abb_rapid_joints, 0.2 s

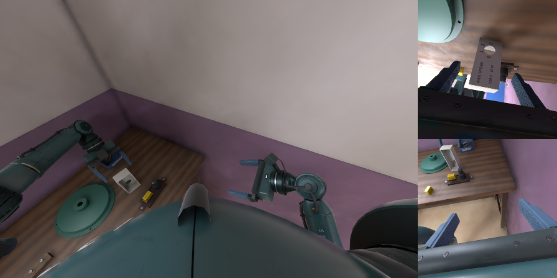R joints -22 7 7 135 -124 79 -57, 327 -125 185, 44 71 -55, 87 -49 6, 110. L joints 47 46 -51 56 91 -103 -131, 430 360 106, -41 -43 -81, 73 -69 0, 95. Torso joints 494. Base. Camera 108 -6 640, 66 -5 -75, -7 -100 0
T_ROB_R: MoveAbsJ [-22.3,6.9,7.1,135.4,-123.9,79.1,-56.7], vmax, fine, tool0;
T_ROB_R: g_MoveTo 110.0;
T_ROB_L: MoveAbsJ [46.6,46.3,-50.7,55.9,90.7,-102.6,-131.1], vmax, fine, tool0;
T_ROB_L: g_MoveTo 94.7;
Set_torso [494.1];
Set_base [0.0,0.0,0.0];

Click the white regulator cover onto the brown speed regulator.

T_ROB_L: MoveAbsJ [46.7,46.2,-50.8,55.7,90.4,-102.5,-131.5], vmax, fine, tool0;
Set_base [0.0,0.1,0.0];
